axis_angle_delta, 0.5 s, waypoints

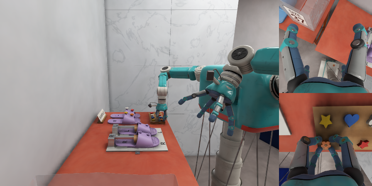R 340 -308 32, 0 1 -100, -85 -53 -1, 29, tips 0 -21 123, 21 0 123, 0 21 123, -21 0 123. L 441 300 291, 57 3 -82, 72 -51 48, 126, tips 0 83 117, 83 0 117, 0 -83 117, -83 0 117. Base. Camera 733 677 468, -22 -95 -22, -97 22 0

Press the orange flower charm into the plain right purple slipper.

right position: 0.0 0.0 -0.3; rotation: 0.13 0.66 -0.74 0.1; gripper: 0.6; thumb: 0.0 1.8 -0.7; index: -2.3 0.0 -1.1; middle: 0.0 -2.3 -1.1; ring: 2.4 0.0 -1.1
left position: 0.0 0.0 0.0; rotation: 0.23 0.97 0.03 0.1; thumb: 0.0 0.0 0.0; index: -0.1 0.0 0.0; middle: 0.0 0.0 0.0; ring: 0.0 0.0 0.0
base: 0.0 0.0 0.0
